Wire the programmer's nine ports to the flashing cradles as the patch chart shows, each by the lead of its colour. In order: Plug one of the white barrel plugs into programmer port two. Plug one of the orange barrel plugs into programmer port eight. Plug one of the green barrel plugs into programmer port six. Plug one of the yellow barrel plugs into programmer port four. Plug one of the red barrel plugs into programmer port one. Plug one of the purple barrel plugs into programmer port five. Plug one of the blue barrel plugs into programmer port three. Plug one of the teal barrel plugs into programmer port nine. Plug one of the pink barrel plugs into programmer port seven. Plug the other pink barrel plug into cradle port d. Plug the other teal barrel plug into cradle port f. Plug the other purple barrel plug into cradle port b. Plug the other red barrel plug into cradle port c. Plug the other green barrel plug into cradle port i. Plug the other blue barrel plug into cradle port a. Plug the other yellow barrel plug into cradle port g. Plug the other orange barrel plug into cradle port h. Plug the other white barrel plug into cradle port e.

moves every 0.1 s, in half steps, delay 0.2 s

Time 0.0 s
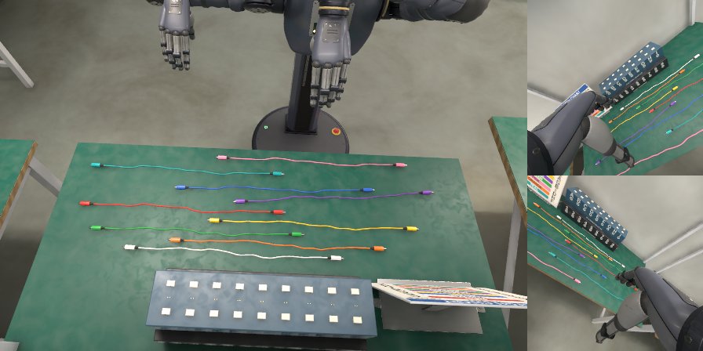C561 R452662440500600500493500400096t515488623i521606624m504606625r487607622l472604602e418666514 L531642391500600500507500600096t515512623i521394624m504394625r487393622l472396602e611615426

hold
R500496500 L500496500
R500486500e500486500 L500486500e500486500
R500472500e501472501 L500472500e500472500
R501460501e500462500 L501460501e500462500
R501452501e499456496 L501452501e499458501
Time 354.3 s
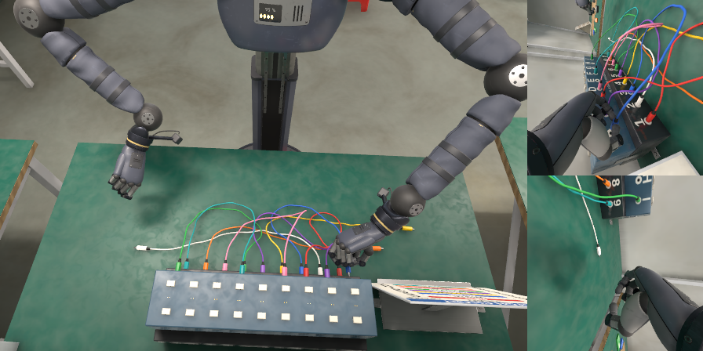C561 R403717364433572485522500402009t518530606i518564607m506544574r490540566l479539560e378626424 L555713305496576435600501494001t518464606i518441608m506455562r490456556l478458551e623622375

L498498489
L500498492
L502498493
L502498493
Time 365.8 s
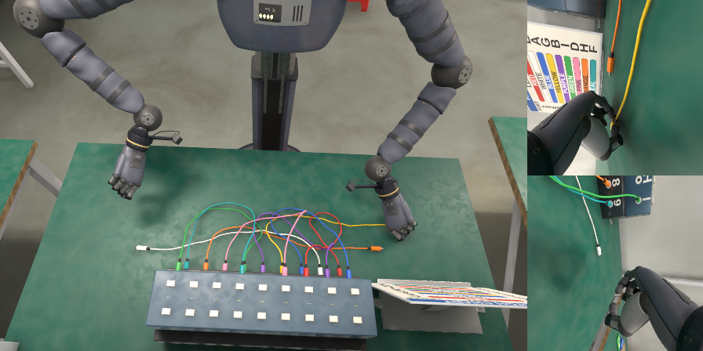C561 R403717363433573485522500402009t518530606i518564607m506544574r490540566l479539560e378626424 L610743343569572490514500599001t517464606i518441608m507456564r490459557l479459552e625660420

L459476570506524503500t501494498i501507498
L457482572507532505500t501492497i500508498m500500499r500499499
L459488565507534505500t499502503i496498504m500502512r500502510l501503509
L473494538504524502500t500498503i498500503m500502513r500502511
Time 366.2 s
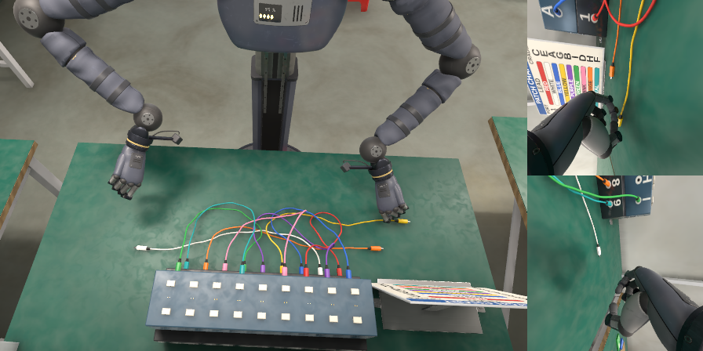C561 R403717363433573485522500402009t518530606i518564607m506544574r490540566l479539560e378626424 L603737355567573485524498597000t518459603i523449604m507455562r490458555l478458550e631656426

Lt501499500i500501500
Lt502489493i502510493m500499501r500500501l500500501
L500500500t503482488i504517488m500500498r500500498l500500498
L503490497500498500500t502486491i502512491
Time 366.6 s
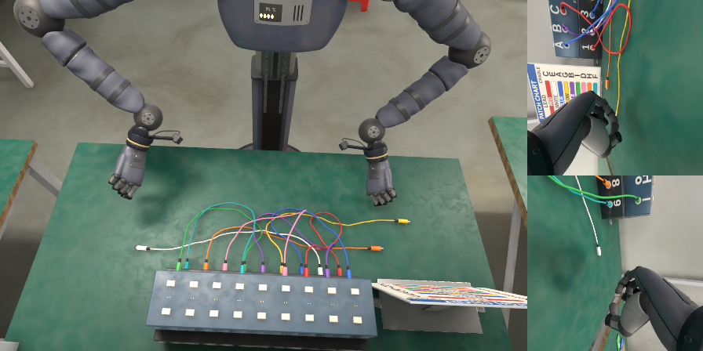C561 R403717363433572485522500402009t518530606i518564607m506544574r490540566l479539560e378626424 L597736363562574476540496591000t517459607i519447608m507457573r490460565l479461559e635651429

L509476489499496499500t501498497i500500497m499500500r500500499l501500500
L518464478497492500500t500510501i498489501m499500502r500500502l500500502
L525458469497488500500t500514501i498486502m500500503
L533462459496486498500t500512502i498488502m500500502r500500502
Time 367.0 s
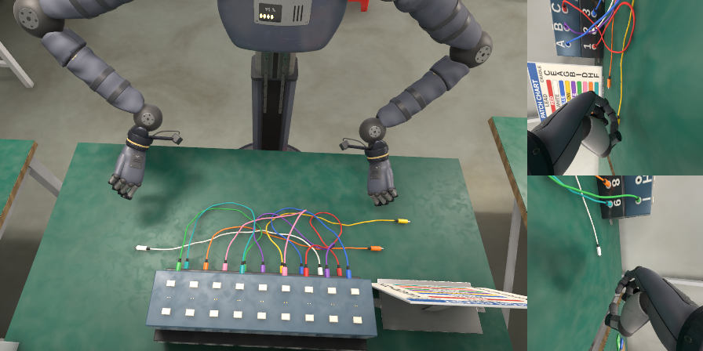C561 R403717363433572485522500402009t518530606i518564607m506544574r490540566l479539560e378626424 L598733362563574477539496592000t517458605i520448606m507457572r490460564l479461557e635650429

L537474455496486498500
L540486452497486497500
L540496452497488497500
L533504459496490498500
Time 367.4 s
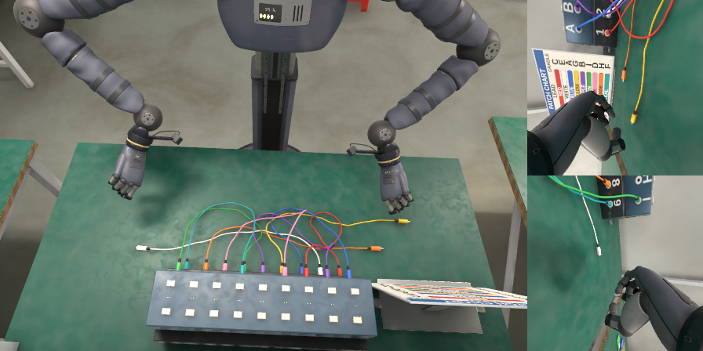C561 R403717363433573485522500402009t518530606i518564607m506544574r490540566l479539560e378626424 L605726354565573481530498595010t518471606i518435608m506457574r490460566l478461559e637647427

L524506470497492500500
L514504482t500499500
hold
hold
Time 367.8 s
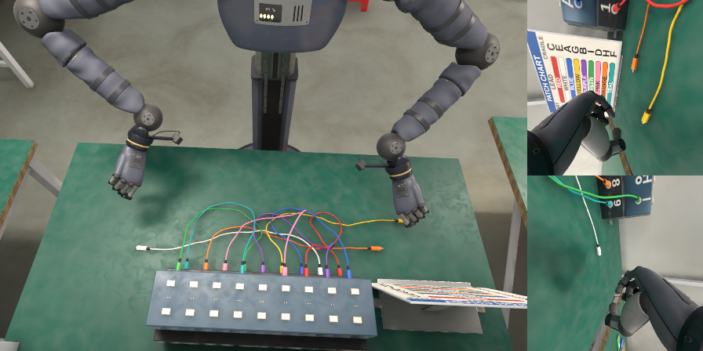C561 R403717363433573485522500402009t518530606i518564607m506544574r490540566l479539560e378626424 L612726346568572485522500597011t518471606i517434608m506457574r490460566l478461559e636648424

L493516504500496500500
L486532508500490500500
L483546511500484500500
L486550508500484500500e464542493
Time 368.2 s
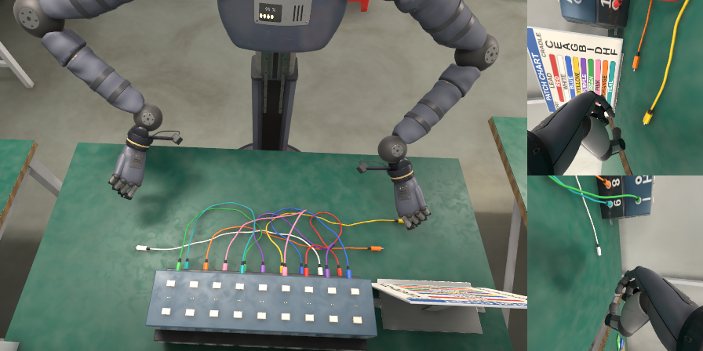C561 R403717363433572485522500402009t518530606i518564607m506544574r490540566l479539560e378626424 L612727345568572486521500598010t518471606i517434608m506457574r490460566l478461559e635650424

L491544505500486500500e469532490
L496534501
L499532501500496500500
L499530501
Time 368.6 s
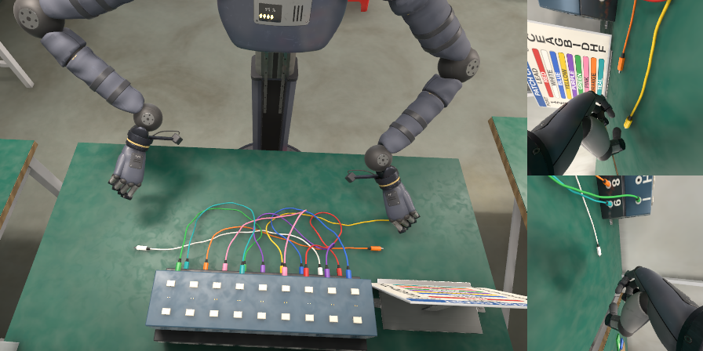C561 R403717363433573485522500402009t518530606i518564607m506544574r490540566l479539560e378626424 L609737347569572493510500600010t518471606i517434608m506457574r490460566l478461559e628658422

L499524501
L499516501
L500508500
hold
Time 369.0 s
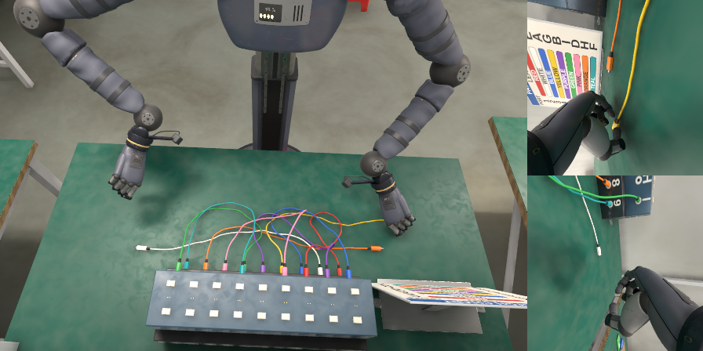C561 R403717363433572485522500402009t518530606i518564607m506544574r490540566l479539560e378626424 L609743347569572495508500600010t518471606i517434608m506457574r490460566l478461559e625662422

L500504500t500498499i500502499m500500499r500500499l501500499
Lt501495498i501505498m500500497r500500497l501500497
Lt501492497i501509497
L500508503t502486494i503514494m500500497r500500497
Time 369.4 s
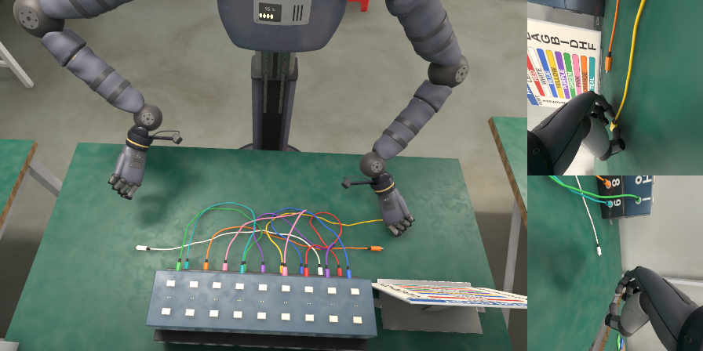C561 R403717363433573485522500402009t518530606i518564607m506544574r490540566l479539560e378626424 L609744347569572494508500600010t517470606i517434607m506457574r490460566l478461559e624662422

L500512503t502482491i503517491m500500497r500500497l500500498
L500514503i503516491m500500497l501499498
L498518504t503482490i503517491m500500497r500500497l501499498
Lt502482489i502518490m500500497r500500497l500499498
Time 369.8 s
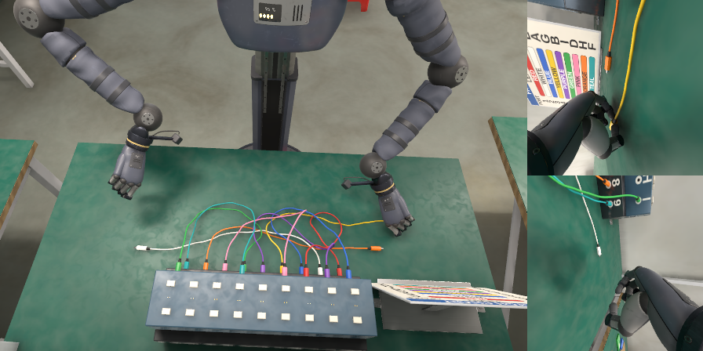C561 R403717364433573485522500402009t518530606i518564607m506544574r490540566l479539560e378626424 L609744347569572494508500600001t518464604i519440605m506457570r490460562l479461556e624662422

L500518503m500500497l500500498
L500518503m500500497r500499497l500500498
hold
Lm500499498l500499499
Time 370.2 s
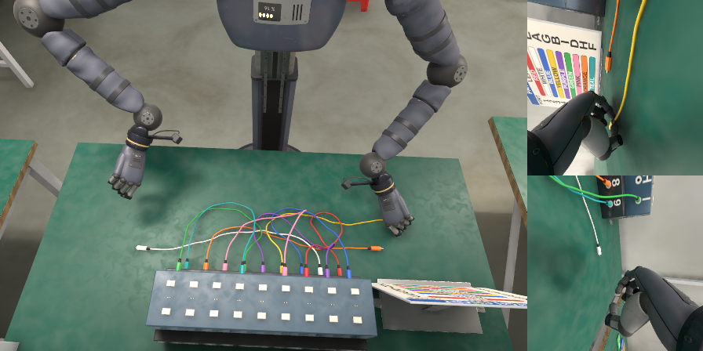C561 R402717364433573485522500402009t518530606i518564607m506544574r490540566l479539560e378626424 L609744347569572494508501600001t517464604i518439605m506457566r490460559l479460553e624662422

hold
L503504497500500500500m500499499r499499499l500499499
L500508500503500500500
L500512503
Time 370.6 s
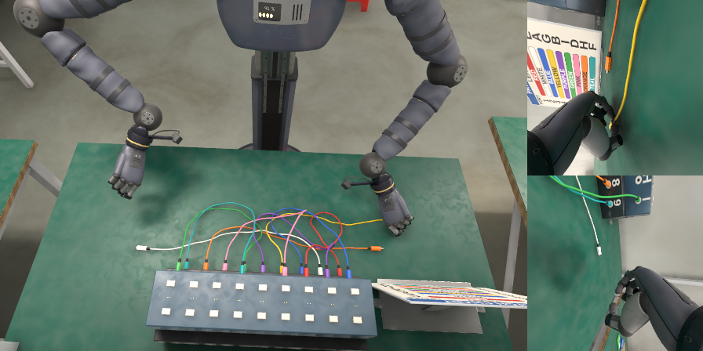C561 R403717364433573485522500402009t518530606i518564607m506544574r490540566l479539560e378626424 L609744347569572494508501600001t517464605i519439606m506456563r490459557l478459552e624662422

L498508507t503481488r500498499
L495500510
L492490518t504480487i504520488
L486478526501502499500
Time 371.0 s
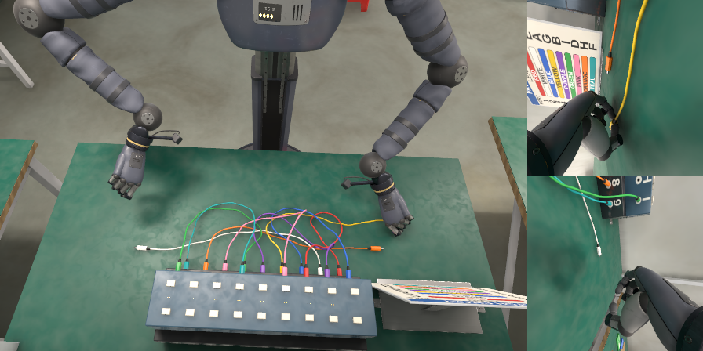C561 R403717364433573485521500402009t518530606i518564607m506544574r490540566l479539560e378626424 L609744347569572494508501600001t517464605i519440606m506455563r490457556l478458551e624662422

L474470543501508499500t503483490i503517490m500499499
L464470558503516500500t501487493i503513493m500499498r500499499l500499499
L458476566506526503500t500490494i502510494
L456484565507532505500t500487493i501512493
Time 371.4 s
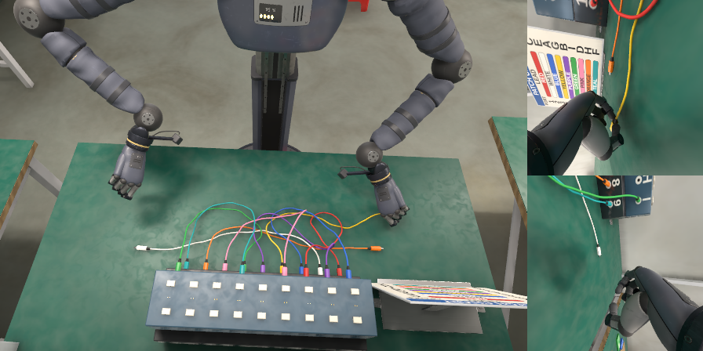C561 R403717363433572485522500402009t518530606i518564607m506544574r490540566l479539560e378626424 L604739354569572492512499599001t519464606i518441607m506455563r490457556l478458551e626660425

L455488560507536505500t502486492i500514491m500500501r500501500
L455490558506538503500t503483490i503516490l500501501
L455494555507538505500t503481488i504518488e522472509
L457496551507536505500e520474504
